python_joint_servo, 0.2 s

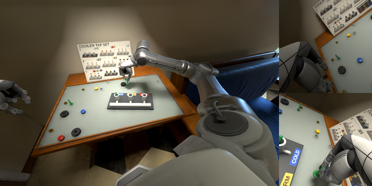R joints 52 63 -39 117 74 -68 16, 643 -225 118, 1 0 -100, 73 68 1, 0, tips 17 39 134, 18 58 136, 7 48 70, -11 44 61. L joints 85 87 -63 120 -94 67 -137, 528 238 226, 0 0 -100, -97 26 0, 17, tips 15 -27 134, 17 -75 136, 7 -47 80, -11 -44 71. Torso joints 625. Base. Camera 127 -40 507, 62 -35 -70, -49 -87 0
right.servo_j([0.903, 1.106, -0.684, 2.038, 1.287, -1.192, 0.284])
right.gripper.move(0.000)
right.move_thumb(0.017, 0.039, 0.134)
right.move_index(0.018, 0.058, 0.136)
right.move_middle(0.007, 0.048, 0.070)
right.move_ring(-0.011, 0.044, 0.061)
left.servo_j([1.475, 1.514, -1.105, 2.096, -1.648, 1.172, -2.394])
left.gripper.move(0.017)
left.move_thumb(0.015, -0.027, 0.134)
left.move_index(0.017, -0.075, 0.136)
left.move_middle(0.007, -0.047, 0.080)
left.move_ring(-0.011, -0.044, 0.071)
torso.move(0.625)
base.move(0.000, 0.000, 0.000)

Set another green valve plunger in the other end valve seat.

right.servo_j([0.848, 1.215, -0.611, 2.146, 1.457, -1.179, 0.146])
right.move_thumb(0.017, 0.050, 0.130)
right.move_index(0.020, 0.046, 0.132)
right.move_middle(0.007, 0.048, 0.068)
right.move_ring(-0.011, 0.045, 0.061)
left.servo_j([1.476, 1.513, -1.105, 2.096, -1.650, 1.173, -2.393])
left.move_index(0.017, -0.074, 0.136)
base.move(0.000, 0.000, -0.001)
